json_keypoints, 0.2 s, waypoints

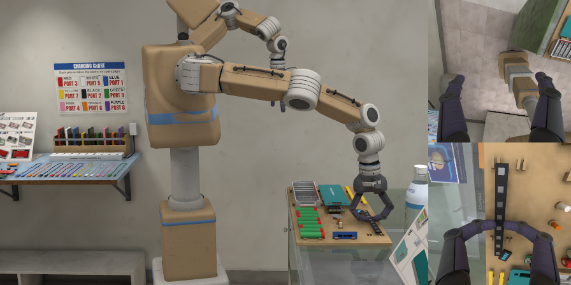R 495 -411 15, 6 -1 -100, -97 21 -6, 11, tips 0 -14 130, 0 14 130. L 396 218 267, 0 0 -100, 0 -100 0, 126, tips 0 75 146, 0 -74 147. Base. Camera -163 -1765 580, 15 97 -22, 99 -16 -3
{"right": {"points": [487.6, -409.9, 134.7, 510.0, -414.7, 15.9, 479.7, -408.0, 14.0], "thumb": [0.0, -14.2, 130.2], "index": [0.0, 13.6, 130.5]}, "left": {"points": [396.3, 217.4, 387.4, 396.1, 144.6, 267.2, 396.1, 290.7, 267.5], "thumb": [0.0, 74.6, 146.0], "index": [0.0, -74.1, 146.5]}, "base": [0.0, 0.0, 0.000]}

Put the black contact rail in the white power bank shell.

{"right": {"points": [488.1, -415.7, 137.3, 504.5, -419.5, 18.1, 485.0, -415.2, 16.9], "thumb": [0.0, -12.0, 128.7], "index": [0.0, 9.2, 128.2]}, "left": {"points": [395.8, 216.9, 387.6, 395.7, 144.1, 267.5, 395.7, 290.2, 267.7]}, "base": [0.5, 0.2, 0.001]}
